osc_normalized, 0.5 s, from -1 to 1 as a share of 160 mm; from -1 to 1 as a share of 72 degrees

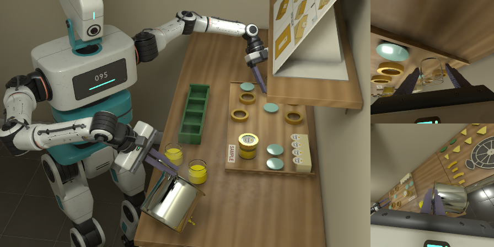R 626 -54 305, 23 62 -75, 20 -79 -59, 6. L 231 768 36, 70 -7 -71, 9 100 0, 86. Base. Camera 1497 -656 1290, -63 47 -61, 61 80 -1

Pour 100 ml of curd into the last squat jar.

[0.000, 0.000, 0.000, 0.000, 0.000, 0.000, 1.00, -0.003, -0.001, 0.004, 0.000, 0.000, 0.000, 0.10, 0.000, 0.000, 0.000]
